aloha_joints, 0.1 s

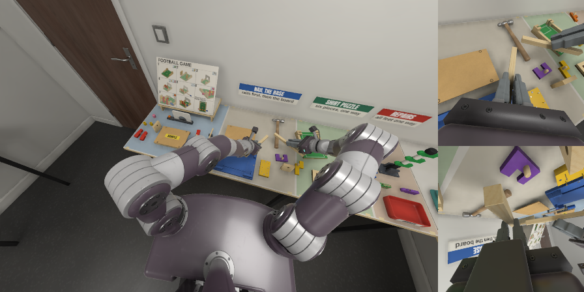R joints 37 46 30 73 -110 -55 -142, 527 -326 116, 50 59 -64, -76 65 0, 13. L joints -37 9 94 39 -9 -12 -173, 488 -141 121, 60 -49 -64, -63 -78 0, 13. Torso joints 701. Base. Camera 10 8 803, 54 7 -84, 14 -99 0
[-0.644, 0.148, 1.640, 0.676, -0.152, -0.206, -3.014, 0.13, 0.646, 0.811, 0.532, 1.268, -1.924, -0.962, -2.476, 0.13, 0.701, 0.000, 0.000, 0.000]

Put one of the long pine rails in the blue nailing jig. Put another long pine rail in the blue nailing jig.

[-0.644, 0.153, 1.637, 0.675, -0.155, -0.206, -3.011, 0.07, 0.646, 0.814, 0.530, 1.264, -1.925, -0.963, -2.473, 0.00, 0.701, -0.011, 0.014, -0.078]
